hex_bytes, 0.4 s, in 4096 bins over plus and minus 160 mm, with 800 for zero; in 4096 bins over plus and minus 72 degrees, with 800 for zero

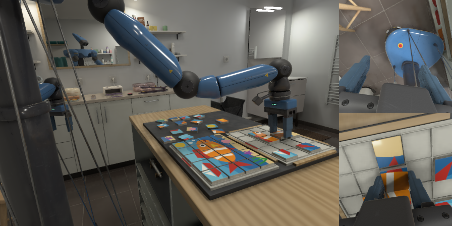R 392 264 660, 9 100 -4, 36 -7 -93, 47. L -572 291 931, 0 100 0, 97 0 -25, 94. Base. Camera 1172, -1 25 97, 100 6 0

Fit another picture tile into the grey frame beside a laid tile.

7DD7E484E8337C67FF9E3800800800800800800000800800800
